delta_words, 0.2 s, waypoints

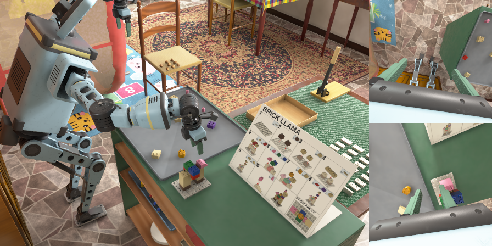R 49 898 984, 16 98 7, 45 -1 -89, 43. L -315 719 1689, 0 100 0, 54 0 -84, 110. Base. Camera 1036, 0 62 78, 100 0 0

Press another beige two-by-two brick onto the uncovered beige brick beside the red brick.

R left 12 down 7 away 50 cw 7 tipleft 1 L right 0 B500500500
